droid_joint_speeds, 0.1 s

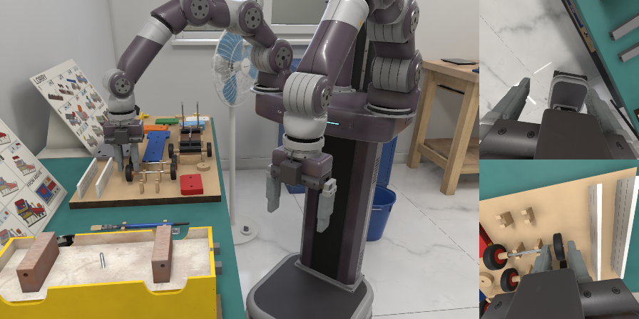R joints 18 45 23 69 0 43 -62, 523 -335 72, 0 0 -100, 70 -71 0, 29. L joints -1 40 13 84 0 44 1, 524 184 124, 0 0 -100, 0 -100 0, 94. Torso joints 707. Base. Camera 1049 458 483, -72 -57 -40, -62 79 1

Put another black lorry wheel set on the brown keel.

[0.00, 0.00, 0.00, 0.00, 0.00, 0.00, 0.00, 0.69, 0.00, 0.00, 0.00, 0.00, 0.00, 0.00, 0.00, 0.00, 0.000, 0.000, 0.000, 0.00]
